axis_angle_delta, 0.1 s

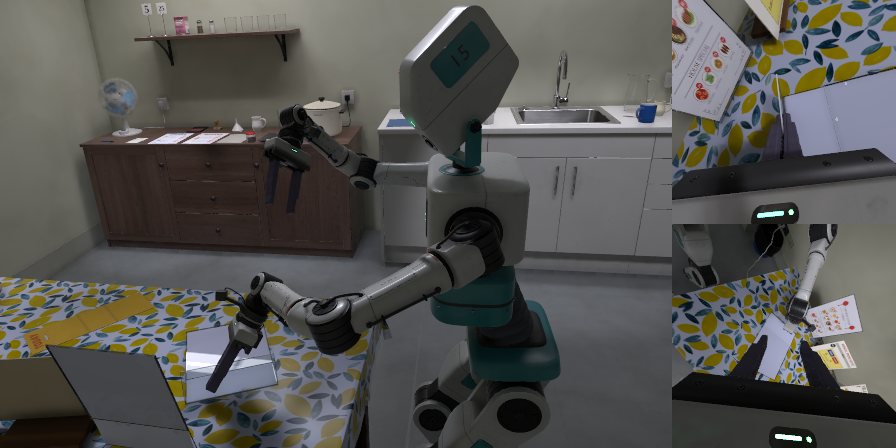R 521 -33 362, 3 67 -74, 56 60 57, 61. L 627 280 35, 47 41 -78, 41 -88 -22, 2. Base. Camera 129 1184 825, 18 -91 -38, -98 -18 -6

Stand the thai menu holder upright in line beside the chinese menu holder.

right position: 0.0 0.0 0.0
left position: 0.0 -0.1 1.8; rotation: -0.67 -0.69 0.27 0.3; gripper: 0.0
base: 0.0 0.0 0.0
